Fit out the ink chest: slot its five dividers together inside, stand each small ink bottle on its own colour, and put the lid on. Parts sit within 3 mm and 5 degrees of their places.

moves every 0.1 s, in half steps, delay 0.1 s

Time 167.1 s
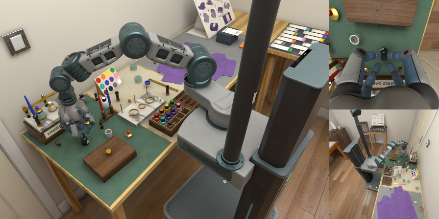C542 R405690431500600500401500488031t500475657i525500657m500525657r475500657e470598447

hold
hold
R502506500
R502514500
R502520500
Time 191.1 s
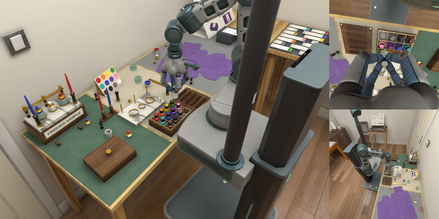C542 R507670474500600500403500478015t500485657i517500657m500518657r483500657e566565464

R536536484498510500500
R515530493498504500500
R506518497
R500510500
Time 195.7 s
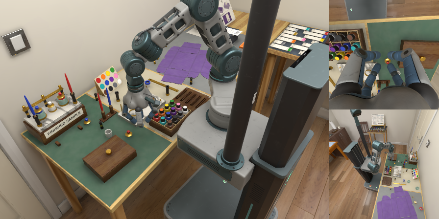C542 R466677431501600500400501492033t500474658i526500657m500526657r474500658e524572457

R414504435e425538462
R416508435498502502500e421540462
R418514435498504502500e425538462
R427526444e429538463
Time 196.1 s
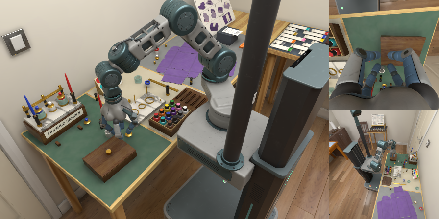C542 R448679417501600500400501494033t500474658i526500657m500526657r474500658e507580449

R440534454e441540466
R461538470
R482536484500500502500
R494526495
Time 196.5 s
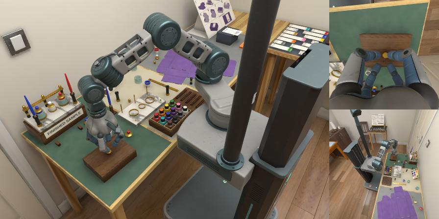C542 R437686409501600500400501495033t500474658i526500657m500526657r474500658e494589441

R498516500
R500510502
hold
hold
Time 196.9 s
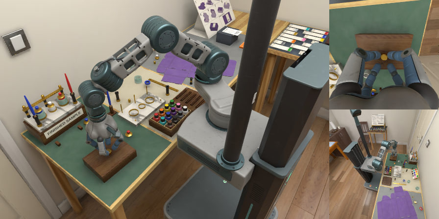C542 R437689408500600500400500495033t500474658i526500657m500526657r474500658e492591440

R500500500
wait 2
R502506498
R502512498
R502518498
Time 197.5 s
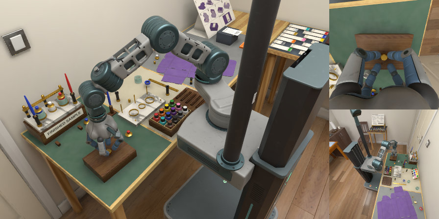C542 R437690408500600500400500495033t500474658i526500657m500526657r474500658e492591440

R500522500t500505500i495500500m500495500r505500500
R500520500
R500516500t500505500i495500500m500495500r505500500
Rt500505500i495500500m500495500r505500500
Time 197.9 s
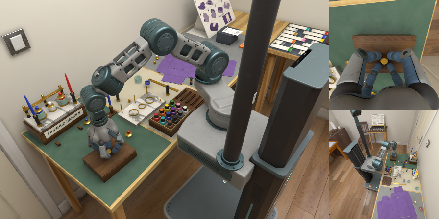C542 R437694408500600500400500495026t500478658i522500657m500523657r478500658e491593439

R500504500t500505500i495500500m500495500r505500500
Rt500505500i495500500m500495500r503500500
R500500500t500505497i493500496m500492496r508500496
Rt500513492i480500488m500479488r521500488
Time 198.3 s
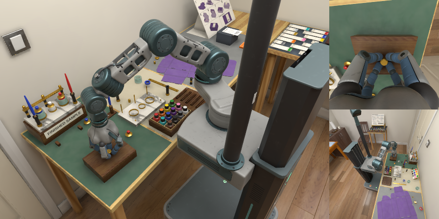C542 R437695408500600500400500495018t500482659i519500658m500519658r481500658e490593439

Rt500521486i469500478m500468478r532500478
R500496500t500522486i467500477m500467477r534500477
R500484500i468500478r533500477
R502468500
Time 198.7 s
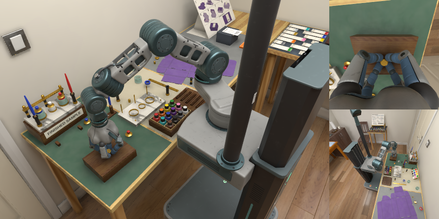C542 R437695408500600500400500495015t500483656i517500657m500518657r483500657e491593439

R504444502
R507424507t500521488
R520414520
R537414534
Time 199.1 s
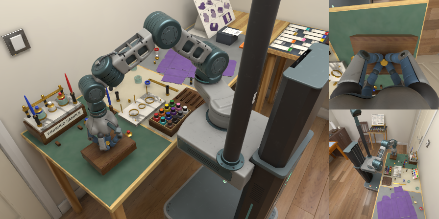C542 R438682409500600500400500495015t500483656i517500657m500518657r483500657e494588441

R555426550500498498500
R566442559
R574458566500498498500e584466545
R577470568500496500500
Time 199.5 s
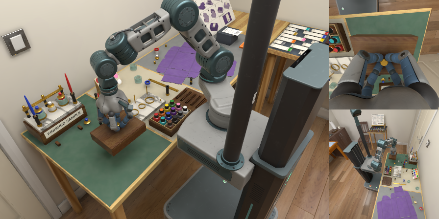C542 R450668420500600500400500494015t500483656i517500657m500518657r483500657e508577450

R581480571
R579488572500498498500
R579496572500498498500
R581500573502498498500
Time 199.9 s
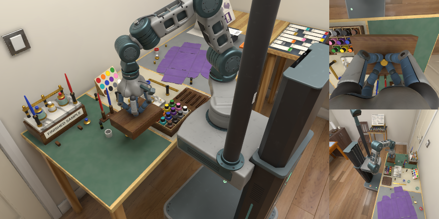C542 R467664435499600499400499492015t500483656i517500657m500518657r483500657e527570459

R581502571502496498500
R581504571
R579510572500498498500
R577518570500498498500
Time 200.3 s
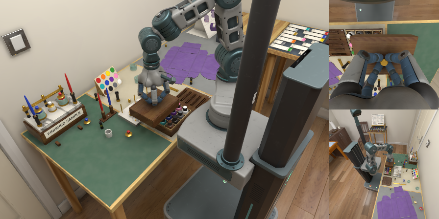C542 R485665451500600500401500489015t500483656i517500657m500518657r483500657e545566464

R566530559
R553540548500498500500
R535542532
R518536516t500520488m500467476
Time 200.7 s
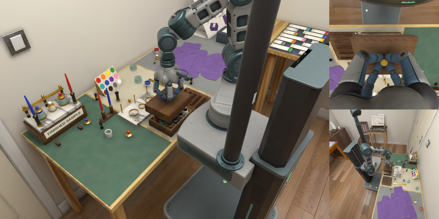C542 R498672463500600499401500488015t500483656i517500657m500518657r483500657e556565466

R506526505
R502516502
R500508500
R498504500
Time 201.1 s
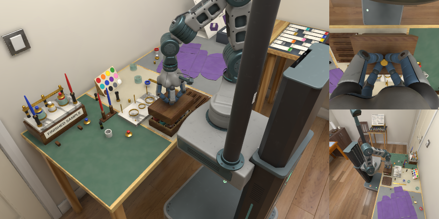C542 R500677464500600500401500488015t500483656i517500657m500517657r483500657e554565466

R498502500
hold
hold
R500504500502500502500e503504494
R498510502e499504492
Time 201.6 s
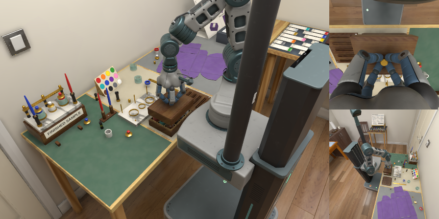C542 R499678464500600500401500488015t500483656i517500657m500517657r483500657e554565466

R500516502502500502500
R500520500
R500522500
R500520500
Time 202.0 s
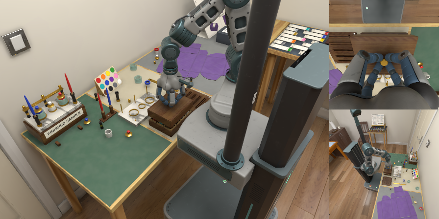C542 R499681464498600501401499488015t500483656i517500657m500517657r483500657e552566465

R500516500
R500512500
R500510498
R500510500
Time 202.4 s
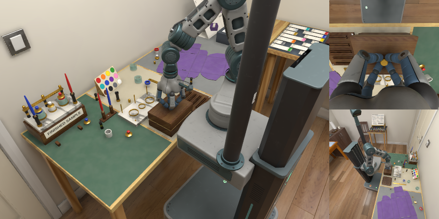C542 R499685464499600501401499488015t500483656i517500657m500517657r483500657e549567465

R500508500
R500508500
hold
R500504500
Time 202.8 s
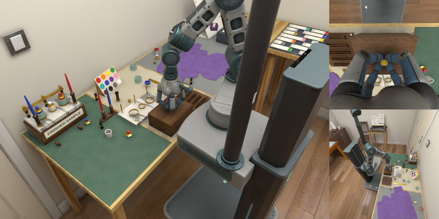C542 R499687464498600501401499488015t500483656i517500657m500517657r483500657e547568465

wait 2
Rt500510495i483500491m500482490r518500490
R502500500t500499500i499500500m500499500r501500500
Rt500498500i502500500m500502500r498500500
R500500500t500496500i504500500m500504500r496500500
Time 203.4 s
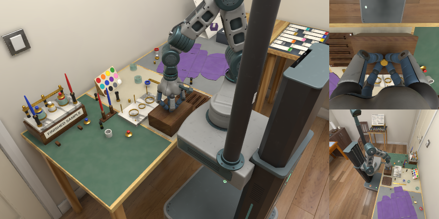C542 R499688464498600501401498488017t500482657i518500657m500518657r482500657e547568465

R500500500t500493500i507500499m500507499r493500499
Rt500493501i508500500m500507500r492500500
Ri505500500m500505500r495500500
hold
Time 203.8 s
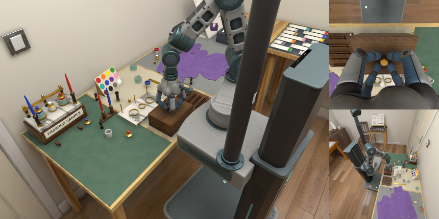C542 R499688464498600501401499488031t500475657i524500657m500525657r475500657e547568465

R500498500t500494500i506500500m500506500r494500500
R500492500t500487500i513500500m500513500r488500500
R500484500r489500500
R500472500
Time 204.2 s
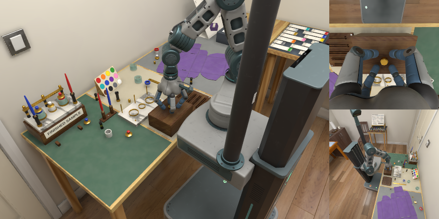C542 R499686464498600501401498488051t500464658i534500657m500535657r466500657e548567465

R500458500m500503500
R500448500
R498442500
R498438500
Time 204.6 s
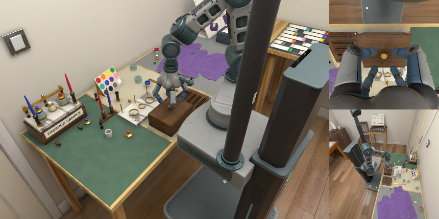C542 R499677464498600501401498488060t500460658i539500657m500539657r461500657e554566465

R500438500
R500444500
R500454500
R498468500
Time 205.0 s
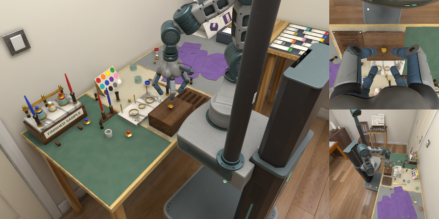C542 R499664464498600501401498488060t500460658i539500657m500539657r461500657e563564466

R498480500
R498490500
hold
hold
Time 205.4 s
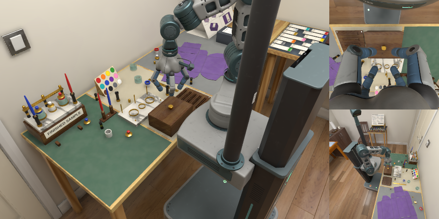C542 R499660464498600501401498488060t500460658i539500657m500539657r461500657e565564466

hold
hold
hold
hold
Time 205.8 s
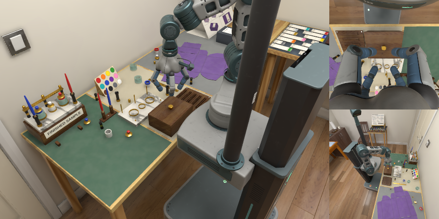C542 R499660464498600501401498488060t500460658i539500657m500539657r461500657e565564466

hold
hold
hold
hold
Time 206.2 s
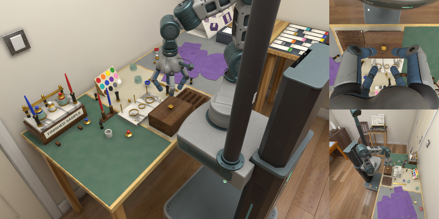C542 R499660464498600501401498488060t500460658i539500657m500539657r461500657e565564466

done
